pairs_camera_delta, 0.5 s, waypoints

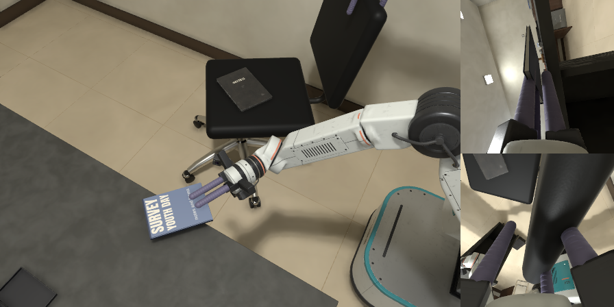R 407 -431 1045, -11 58 81, 46 -69 56, 72. L -81 117 832, -82 46 -33, 0 58 82, 15. Camera 1514, 0 -57 -82

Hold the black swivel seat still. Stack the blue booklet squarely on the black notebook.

R: position x=+1 y=+0 z=+0 rotation rx=+0.1 ry=+0.0 rz=+0.0 grip=-10 | L: position x=+60 y=-137 z=+119 rotation rx=-0.8 ry=+10.9 rz=+10.6 grip=-15
